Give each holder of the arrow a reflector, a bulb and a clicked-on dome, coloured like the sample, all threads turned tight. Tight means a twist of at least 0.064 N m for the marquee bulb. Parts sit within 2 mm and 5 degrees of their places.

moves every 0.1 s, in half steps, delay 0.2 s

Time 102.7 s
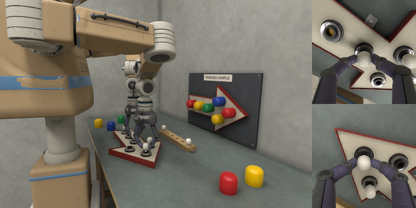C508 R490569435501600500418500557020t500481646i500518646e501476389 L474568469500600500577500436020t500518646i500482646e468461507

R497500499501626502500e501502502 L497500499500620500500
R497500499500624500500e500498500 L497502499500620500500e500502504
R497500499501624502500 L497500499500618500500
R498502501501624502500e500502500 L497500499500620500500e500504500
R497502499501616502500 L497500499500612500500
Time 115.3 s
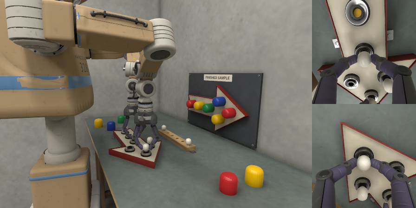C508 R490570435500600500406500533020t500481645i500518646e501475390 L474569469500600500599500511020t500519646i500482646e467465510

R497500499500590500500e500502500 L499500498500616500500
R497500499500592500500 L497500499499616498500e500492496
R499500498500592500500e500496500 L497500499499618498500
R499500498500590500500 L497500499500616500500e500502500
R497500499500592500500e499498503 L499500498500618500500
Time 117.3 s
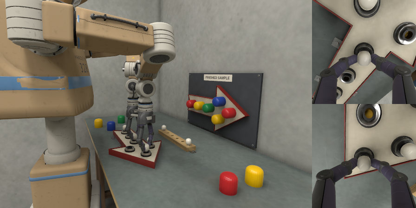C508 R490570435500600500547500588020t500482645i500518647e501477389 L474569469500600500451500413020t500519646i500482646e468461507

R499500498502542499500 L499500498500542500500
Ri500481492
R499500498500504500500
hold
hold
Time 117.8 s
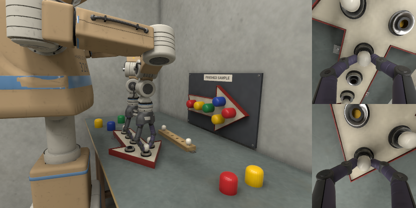C508 R490570435500600500568500574020t500481645i500518647e501478388 L474569469500600500431500428020t500519646i500482646e468462508

R499500498500502500500t500509497i500486495 Lt500490496i500515495
R499500498500504500500t500503499i500495499 L499500498501504497500t500497499i500505499
R499498498t500499500i500501500 L499498498t500501500i500499500
R499496498t500497500i500503500 L499496498500502500500t500503500i500497500
R499484498t500495500i500505500 L499484498t500505500i500495500
R501472497500496500500t500483500i500517499e503470498 L498470501500496500500t500517500i500484499
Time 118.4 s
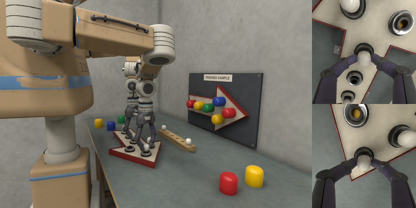C508 R490569435500600500569500573023t500480646i500520647e501478388 L474569469501600500430501429023t500520646i500480647e468462508

R512466493500470500500t500486500i500515499e505448497 L505456511500470500500t500514500
R530466484500440500500i500511500 L516450525500442500500i500489500
R550474474500422500500t500498500i500504500 L533460545500422500500t500502500i500496500
R564484467500416500500e510464468 L546478563500414500500
R570492465500410500500e510472468 L555492572500410500500
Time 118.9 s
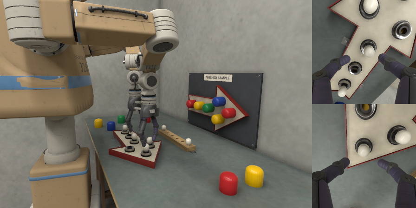C508 R496561432500600500538500592054t500464646i500535647e503467385 L478558474501600500460500408054t500536646i500465647e465455515

R573496466500406500500 L554498575500406500500
R574498463499402498500 L555500576500402500500
R575500462499398498500 L556502578500400500500
R572500464500398500500 L557500575500400500500
R574500463502398499500 L557500575502400499500
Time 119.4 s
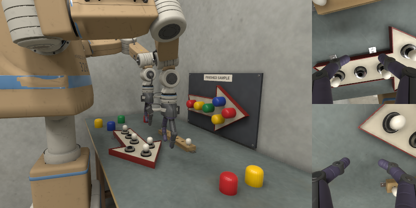C508 R514560423500600500465500594053t500465646i500535647e505462379 L491557492500600499535499406053t500535646i500465647e461457525

R574500463501400497500e505506485 L556502574502400499500
R574500463501402497500e506522487 L554504575502402499500
R564502467499406498500e502526499 L550514568502408499500
R559502470499408498500e502522503 L544524560502412499500
R544502477499418498500e503518508 L528534537502420499500
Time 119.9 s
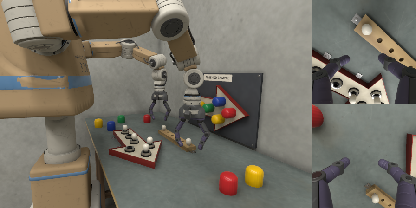C508 R535560413499600500403499523053t500465646i500535647e506463375 L508558514500600499598500478053t500535646i500465647e460465528

R532502483499428498500e501516509 L513536518502428499500
R515500490499454498500 L503524505502456499500
L498508501502484499500
R497500499502496499500
R497502499
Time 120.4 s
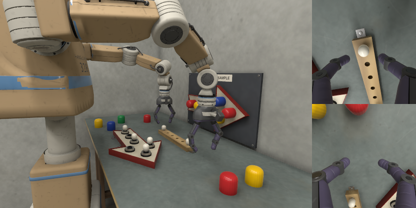C508 R543560410500600500404500473053t500465646i500535647e506466376 L512565519500600500596500527053t500535646i500465647e463473524

R499502498500500500500
hold
R497500499 L497502499
hold
hold
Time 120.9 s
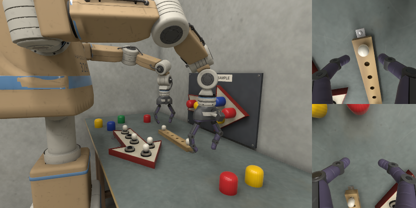C508 R542560410500600500404500472053t500465646i500535647e506466376 L512565519500600500596500527053t500535646i500465647e462472524

hold
R496500500
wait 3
L497516499t500495500i500505500
L497532502
L497538502t500495500i500505500
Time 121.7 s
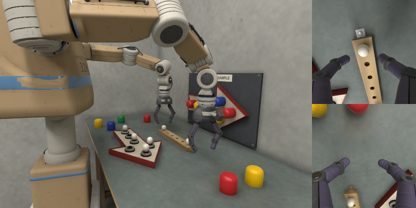C508 R542560410500600500404500472053t500465646i500535647e506466376 L512566519500600500596500527052t500534646i500466647e463473524

L497534499t500495500i500505500
L496524498t500495500i500505500
L497514499t500495500i500505500
Lt500495500i500505500
L497502499t500495500i500505500
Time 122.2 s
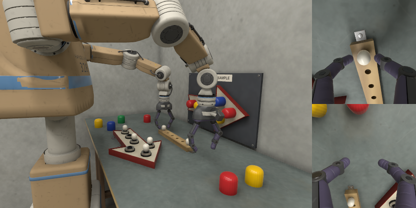C508 R542560410500600500404500472053t500465646i500535647e506466376 L511573519500600500596500527036t500526646i500473647e463478522

Lt500495500i500505500
Lt500495500i500505500
Lt500495500i500505500
Lt500495500i500505500
Lt500498499i500504499
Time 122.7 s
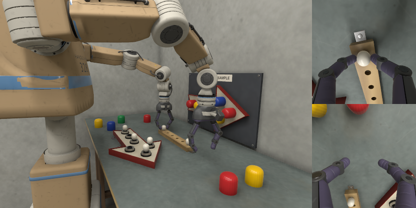C508 R542560410500600500404500472053t500465646i500535647e506466376 L511573519500600500596500527024t500520646i500479647e463478522

Lt500494497i500510496
Lt500490496i500516494
L499496498t500489496i500516494
L499488498t500489496i500516494
L497476499
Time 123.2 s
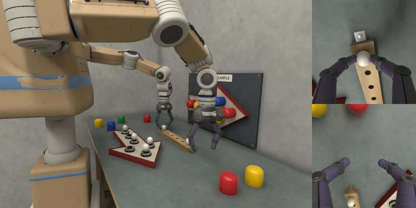C508 R542560410500600500404500472053t500465646i500535647e506466376 L511573520500600500596500527020t500518646i500481646e463478522

L496464498500494500500
L490444485498466501500
L484428463500432500500e492458517
L470438434500412500500e491454513
L460456407500402500500e498456497
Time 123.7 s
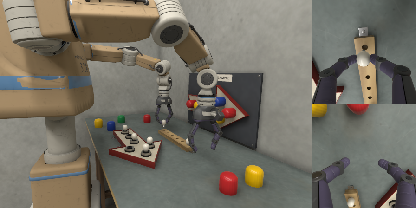C508 R542560410500600500404500473053t500465646i500535647e506466376 L510561516500600500587500549020t500518646i500481646e461471526

L454478392498396501500e507468484
L452492386498390501500e514480470
L449500385497388502500e518488461
L449502385497390502500e521490447
L453502388498392501500e523496438
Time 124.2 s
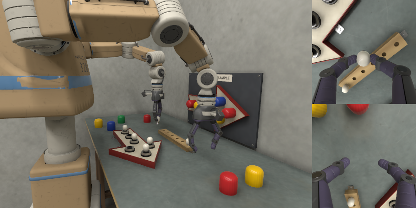C508 R542560410500600500404500473053t500465646i500535647e506466376 L501555492501600501521499598020t500518646i500481646e462464524

L454502392498394501500e522500437
R499500498 L462500413498404501500e516500447
L471502435498414501500e511496458
L483502466498446501500e505498478
Le501498494
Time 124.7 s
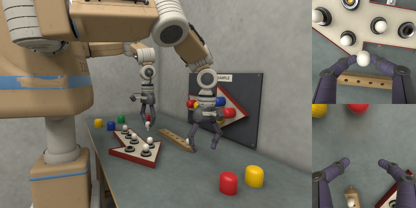C508 R542560410500600500404500472053t500465646i500535647e506466376 L490554466500600500436500577020t500518646i500481646e467462510

hold
L498502501
hold
hold
B500500503
B500498514
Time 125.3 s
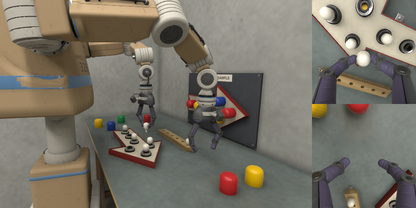C508 R542560410500600500404500472053t500465646i500535647e506466376 L489555464500600500424500565020t500518646i500481646e468462507

B500497530
B500495545
B500494557
B499493566
B499492572
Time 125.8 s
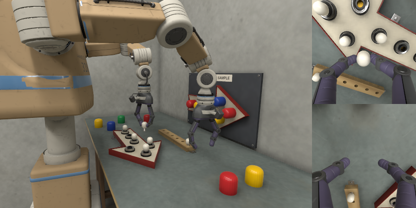C508 R543560419500600500406500465053t500465646i500535647e510466382 L486555468500600500419500559020t500518646i500481646e462462510

B500492575
B500493570
B500493566
B500494557
B500495544
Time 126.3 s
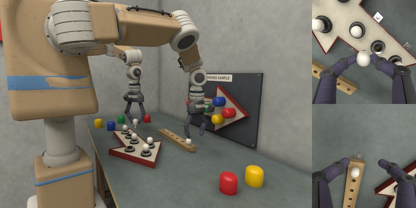C508 R541560451500600500419500441053t500465646i500535647e519466409 L472555483500600500406500535020t500518646i500481646e435462517

B500497528
B500499513
hold
hold
hold
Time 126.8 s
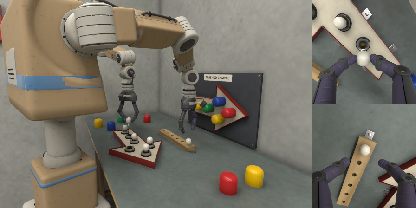C508 R537560464500600500427500432053t500465646i500535647e520466417 L465555488500600500403500524020t500518646i500481646e427462517

R502526492t500505500i500495500
R503552486e503540498
R503560489t500505500i500495500e499552498
R500550493t500505500i500495500e496542500
R500534496t500505500i500495500
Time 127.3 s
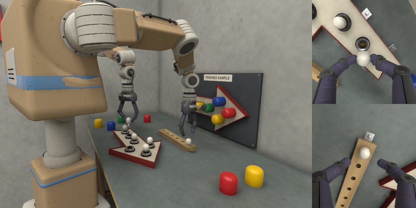C508 R538566463500600500427499432046t500469646i500531647e520472417 L465555488500600500403500524020t500518646i500481646e427462517

R499522498t500505500i500495500
R497512499t500505500i500495500
Rt500505500i500495500
Rt500505500i500495500
Rt500505500i500495500
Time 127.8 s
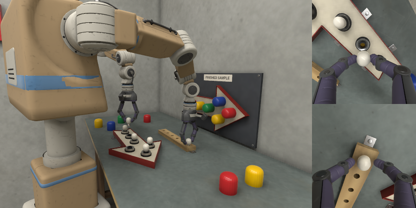C508 R538573462500600500427500432032t500476646i500525647e520476418 L465555488500600500403500524020t500518646i500481646e427462517

Rt500505500i500495500
Rt500505500i500495500
Rt500502499i500497499
Rt500505498i500490497
Rt500509496i500484494
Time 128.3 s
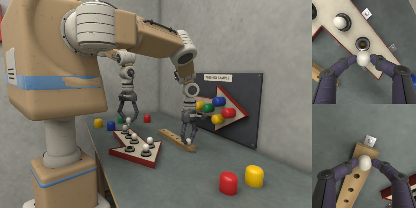C508 R538573462500600500427500432022t500482646i500520647e520476418 L465555488500600500403500524020t500518646i500481646e427462517

Rt500511496i500483494
Rt500512496i500483494
R498502501
Rt500511496
hold
hold
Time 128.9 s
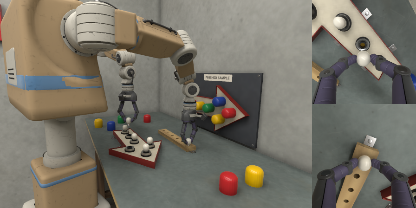C508 R538573462500600500427500432020t500482646i500519647e520476418 L465555488500600500403500524020t500518646i500481646e427462517

R499494498 L501518497
R499488498 L503536493500502500500
R499476498 L503544493
R495464496500496500500 L502538496
R482442495500472500500 L501524497
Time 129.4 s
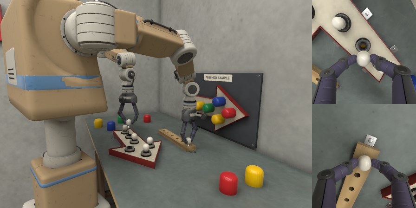C508 R538572463500600500427500432020t500482646i500519647e520475418 L465558488500600500403500524020t500518646i500481646e428464516

R465426489500444500500
R433430483500426500500
R404448475500418500500
R387472470498412501500
R381490468498410501500
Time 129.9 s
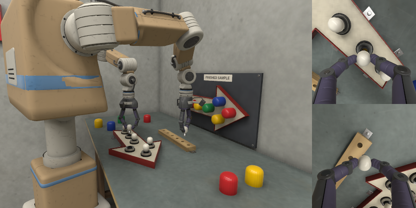C508 R528556460500600501460501408020t500482646i500519647e524458411 L466563487500600500403500525020t500518646i500481646e429468515

R378500468498406501500e482472513
R379500469498406501500e473472524
R379504469498408501500
R378508468498408501500
R385520468498412501500
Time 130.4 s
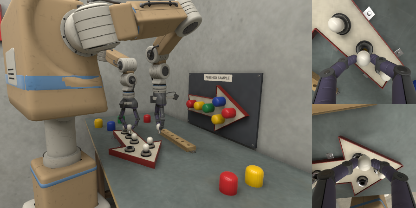C508 R501553453501600500533500406020t500482646i500519647e520452414 L466563487500600500403500525020t500518646i500481646e429468515

R398532472499416503500
R427544482501424502500
R458548489500432500500
R482532495500458500500
hold
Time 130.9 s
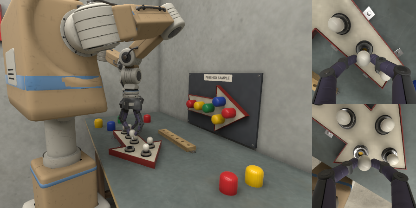C508 R473561446500600500593500463020t500482646i500519647e507456427 L466563487500600500403500525020t500518646i500481646e429468515

hold
hold
hold
hold
L498500501
hold
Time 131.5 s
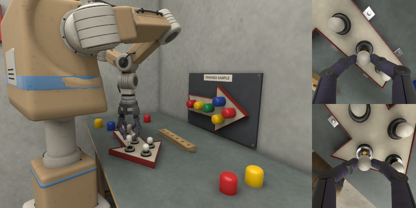C508 R472563446500600500597500475020t500482646i500519647e507457428 L466563487500600500403500525020t500518646i500481646e429468515

hold
hold
R500506500 L497508499
R500512500 L496512500
R500514500 L497512499
R497512499 L499510498
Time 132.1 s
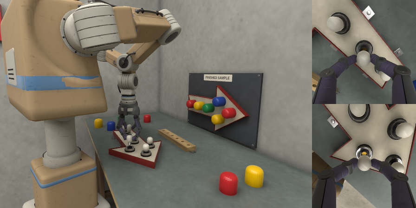C508 R472564446500600500597500475020t500482646i500519647e507457428 L466564487500600500403500525020t500518646i500481646e429468516

R497510499 L499512498
R499510498 L497512499
R499512498 L497512499
R497512499 L499510498
L499506498
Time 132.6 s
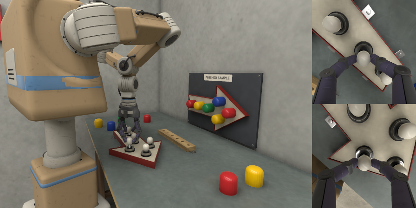C508 R472567446500600500597500475020t500482646i500519647e507460428 L465567488500600500403500525020t500518646i500481646e429471516

R499504498
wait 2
R499504498500546500500e502504499 L499504498500550500500
R499504498500590500500 L500504500500600500500e510472489
R501502497501612502500 L500504500502624499500
R501504497501614502500 L499504498502626499500
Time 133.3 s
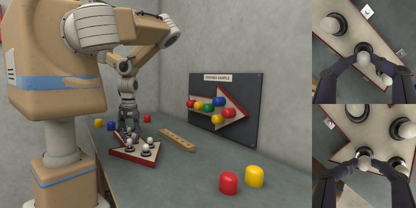C508 R472567446500600500590500455020t500483646i500519647e507461428 L465567488500600500411500546020t500518646i500481646e429468514

R501504497500614500500 L499502498500626500500
R499504498498614501500 L499504498500626500500
R499504498500616500500 L499504498500628500500
R498504497500614500500 L499502498500626500500e506488487
R498504497500614500500e506518494 L499502498500626500500e503496493
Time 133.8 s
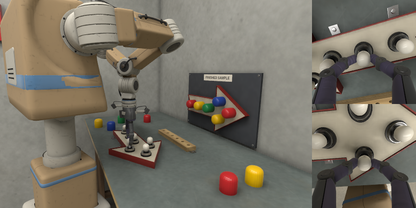C508 R472567446500600500520500402020t500482646i500519646e510466427 L466567488500600500492500600020t500518646i500481646e431463512

R498504497500614500500 L499504498500624500500e499506503
R498502497500614500500 L499502498502624499500e499506503
R498502497498614501500 L499502498502624499500
R498502497498614501500 L499502498500624500500e502502496
R496502498500612500500 L498502497500624500500e499506503
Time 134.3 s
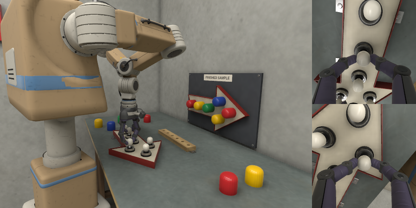C508 R472568446500600500426500432020t500482646i500518646e512470425 L466568487500600500586500550020t500518646i500481646e431462511

R496502498500612500500e500504500 L497502499500624500500e499504503
R496502498500614500500e500498500 L497502499500626500500e500500500
R496502498500612500500 L497502499500624500500e500502500
R496502498500614500500e500506500 L497502499500626500500e500500500
R496502498500614500500e498494501 L497502499500626500500e501500497
